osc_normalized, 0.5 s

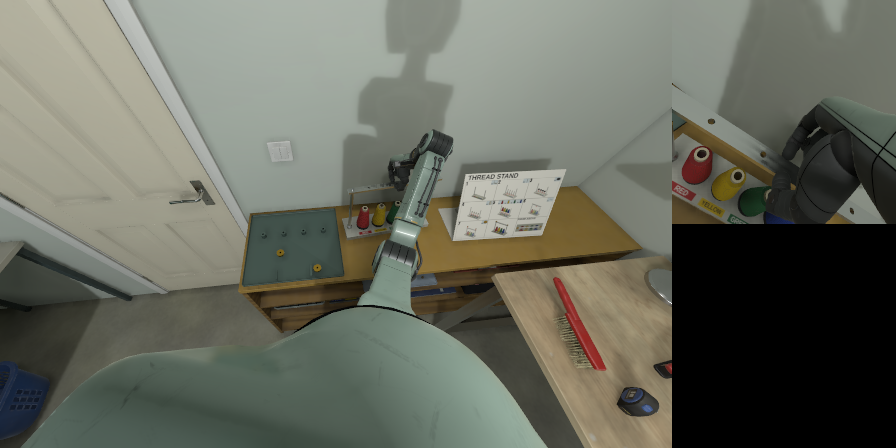R 770 81 256, -9 -2 -100, 81 58 -9, 9, tips 23 36 129, 24 73 131, 8 54 76, -13 52 68. Base. Head 24 54. Camera 97 30 865, 54 24 -81, 41 -91 0

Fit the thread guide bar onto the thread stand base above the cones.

[-0.003, -0.002, 0.010, 0.000, 0.000, 0.000, 0.81, -0.006, -0.080, 0.032, -0.013, 0.075, 0.034, 0.000, 0.000, 0.000, 0.000, 0.000, 0.000, 0.000, 0.000, 0.000, 0.000, 0.000]
